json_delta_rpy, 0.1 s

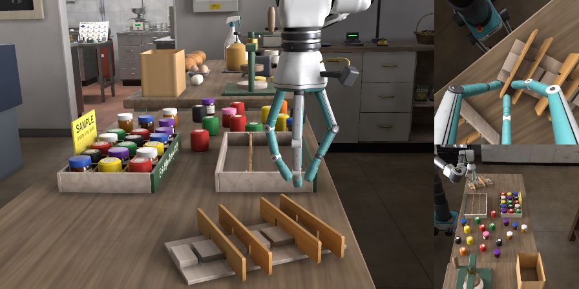R 393 -17 86, 0 -1 -100, 90 45 0, 22, tips 0 -18 199, 15 9 200, -15 9 199. Base. Camera 404 735 351, 15 -95 -27, -99 -15 -3

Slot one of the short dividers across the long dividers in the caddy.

{"arm": {"position": {"x": -2.0, "y": 6.8, "z": -2.8}, "rotation": {"roll": -0.1, "pitch": -0.3, "yaw": 0.6}}}
